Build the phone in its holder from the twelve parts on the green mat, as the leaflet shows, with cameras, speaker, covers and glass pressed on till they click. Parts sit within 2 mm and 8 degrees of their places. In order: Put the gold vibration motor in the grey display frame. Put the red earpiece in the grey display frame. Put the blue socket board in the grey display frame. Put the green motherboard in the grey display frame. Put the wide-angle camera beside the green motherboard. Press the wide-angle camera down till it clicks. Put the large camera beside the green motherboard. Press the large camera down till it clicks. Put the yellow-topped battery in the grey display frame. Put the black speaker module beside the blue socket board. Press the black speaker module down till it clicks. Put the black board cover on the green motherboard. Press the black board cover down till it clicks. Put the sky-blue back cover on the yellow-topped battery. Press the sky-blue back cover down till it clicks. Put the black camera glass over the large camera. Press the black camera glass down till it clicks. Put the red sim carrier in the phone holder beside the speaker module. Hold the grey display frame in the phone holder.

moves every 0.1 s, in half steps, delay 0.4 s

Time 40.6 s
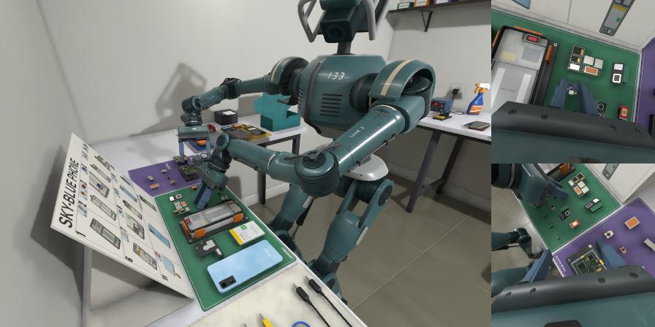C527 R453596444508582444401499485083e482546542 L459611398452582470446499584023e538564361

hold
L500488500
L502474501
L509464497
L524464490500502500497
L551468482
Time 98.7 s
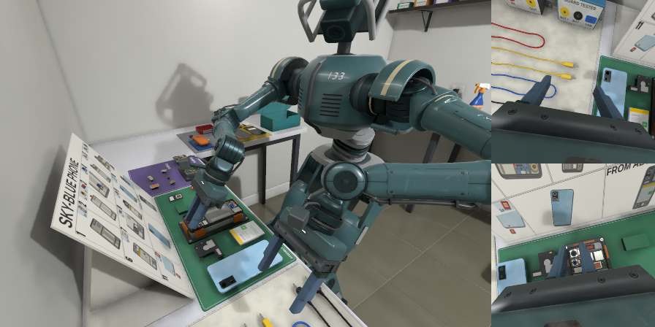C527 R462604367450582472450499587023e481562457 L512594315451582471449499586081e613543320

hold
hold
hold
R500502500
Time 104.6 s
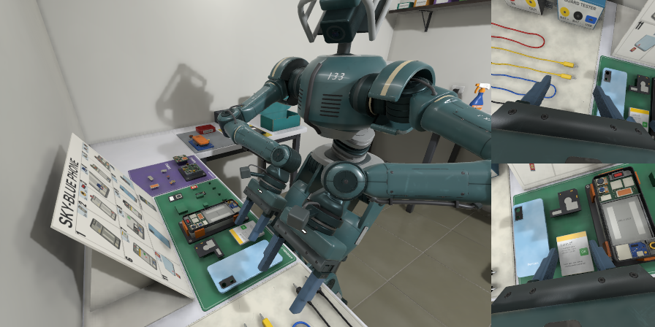C527 R497610366450581470448500585060e487560447 L512594315451582471449499586081e613543320

R499488502
R496478505
R489470509
R465466525
R445466544
R434476551
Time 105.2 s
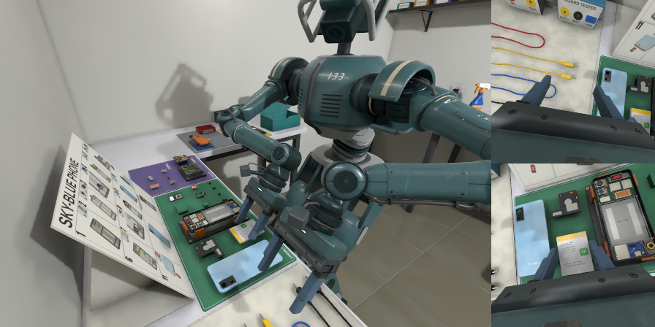C527 R497608366450581470448500585059e487559447 L512594315451582471449499586081e613543320

R436492552
R446504542
R457510531
R473514519
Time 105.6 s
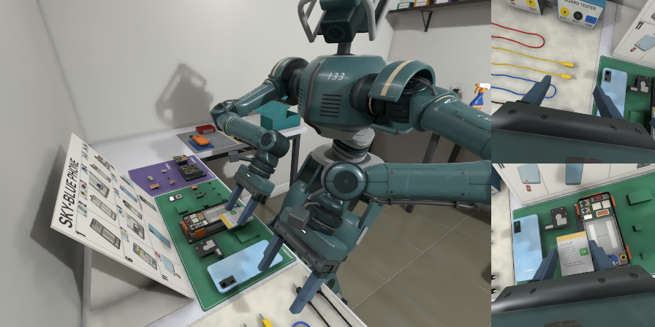C527 R489601373450581470448500585059e481556453 L512594315450582471449499586081e613543320

R489514509
R497508503
hold
hold
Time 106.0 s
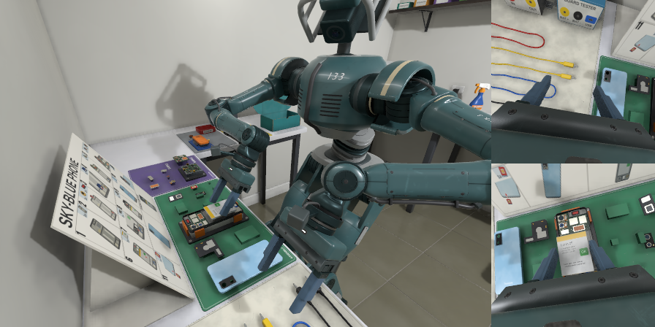C527 R478602382450581470448500585059e474555465 L512594315451582471449499586081e613543320

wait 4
R500502500
R500506500
hold
R500502500
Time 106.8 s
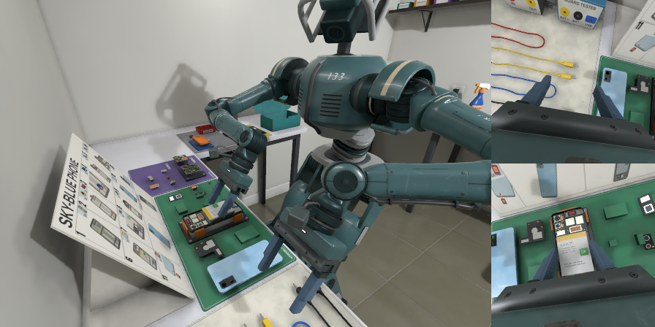C527 R477604382450581470448500585059e473556467 L512594315451582471449499586081e613543320

hold
R500502500501498498505
hold
R499500502500500500500
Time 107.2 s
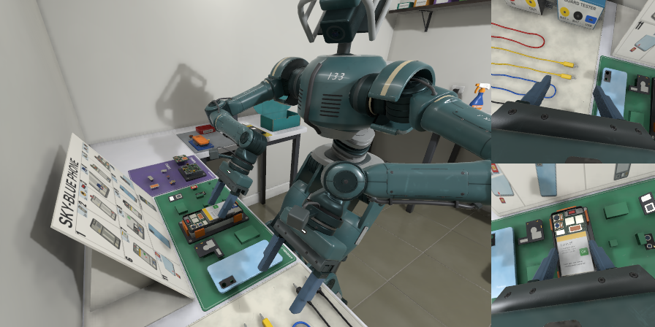C527 R477605382450581470448500585059e474556467 L512594315451582471449499586081e613543320

hold
R500500500
hold
hold
hold
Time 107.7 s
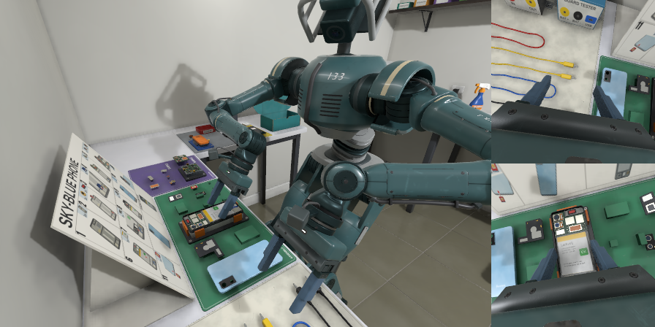C527 R477605382451581470447500585064e473556467 L512594315451582471449499586081e613543320

R500496500
R499492502500498500488
R497492503502492499500
R493496504504482495500
R482496511505468491500
R469496520507456490500
R461496526511452491500
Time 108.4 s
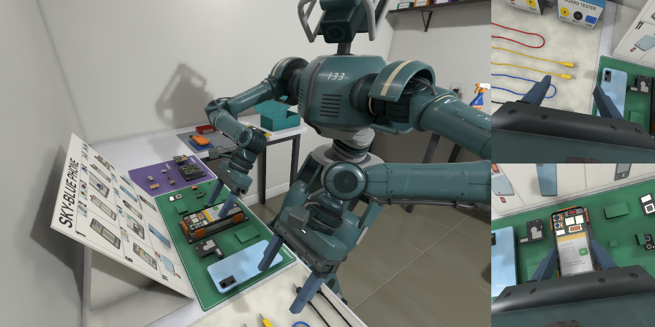C527 R477604383451581469447500585062e473556467 L512594315451582471449499586081e613543320

R458498529513450491500e481468557
R455500532513448491500
R450502535512448493500
R450502535512448493500
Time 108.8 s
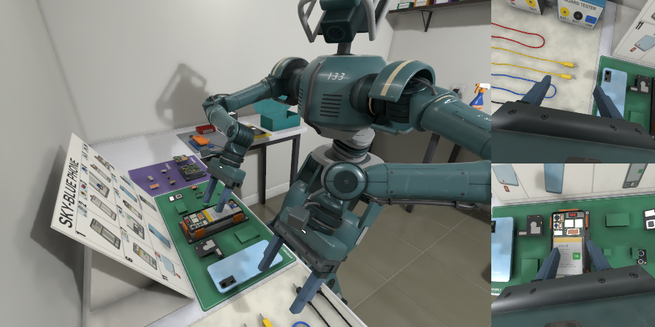C527 R473603385463585463429500571052e470553476 L512594315450582471449499586081e613543320

R452502536514448496500
R454504534513448498500
R454506536515448498500
R452506536515448500500
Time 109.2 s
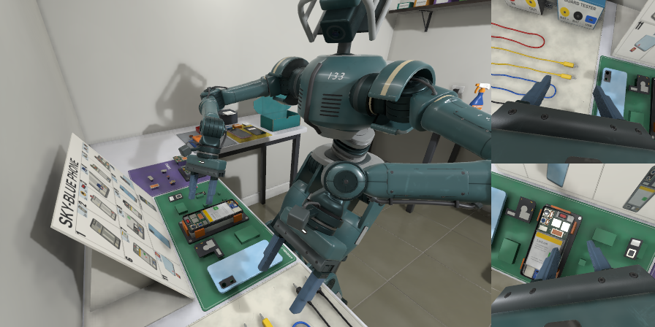C527 R463603392483591462408499539052e466547487 L512594315450582471449499586081e613543320

R454508534514448502500
R459512534515448505500
R464514529515452505500
R472514523511458503500
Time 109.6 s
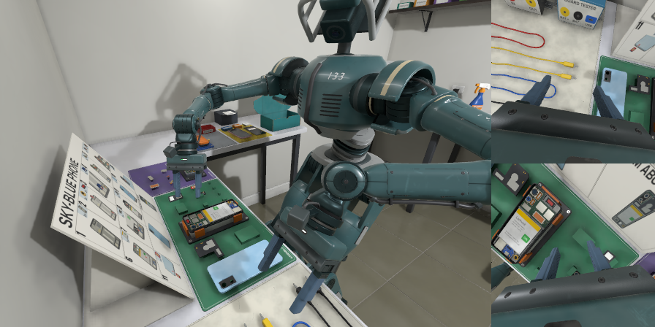C527 R453604400499595468400500502052e466545491 L512594315451582471449499586081e613543320

R483514516509466505500
R491512510507478504500
R496508505503486503500
hold
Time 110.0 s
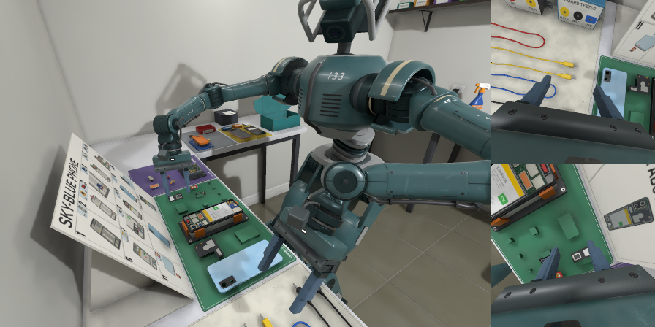C527 R443607407507598480406500465052e466544487 L512594315451582471449499586081e613543320

R500502500
hold
hold
hold
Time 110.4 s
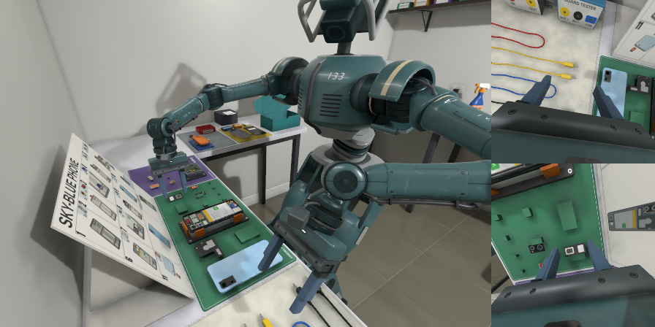C527 R441609410508599487415500448052e466545485 L512594315451582471449499586081e613543320

R500506500
R500514500
R498516499502500501500
R500514500
R500510500
R500506500
